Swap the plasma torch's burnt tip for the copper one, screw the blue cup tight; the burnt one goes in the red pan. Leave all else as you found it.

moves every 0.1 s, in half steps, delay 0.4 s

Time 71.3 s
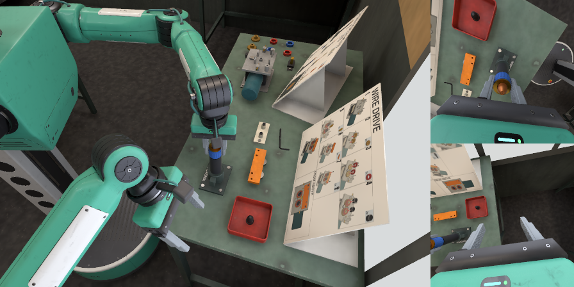C552 R490636302546588487473500404081e409626245 L501659363500600500402500518035e468613450

L495498502501612498500
L495498502501612498500
L494498504501612498500
L494498504501612498500
L496498505501612498500
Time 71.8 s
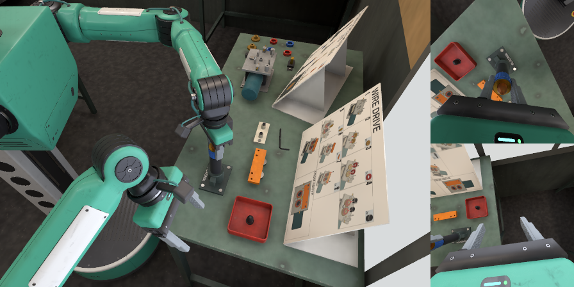C552 R490636302546588487473500404081e409626245 L501659363500600500465500594035e468612450

L496498505501612498500
L496498505501610498500e499510497
L496498505501610498500
L496498505501612498500
L496498505501612498500
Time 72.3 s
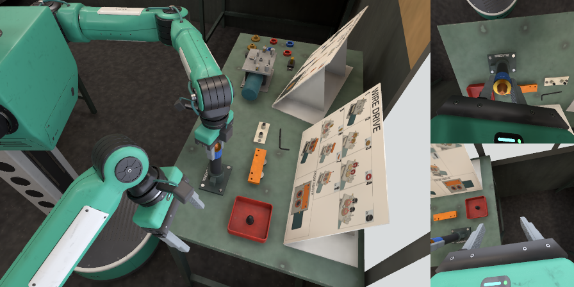C552 R490636302546588487473500404081e409626245 L501659363500600500563500578035e468611450

L496498505501612498500
L496498505501612498500
L498498505501610498500
L498498505501610498500
L498498505501612498500
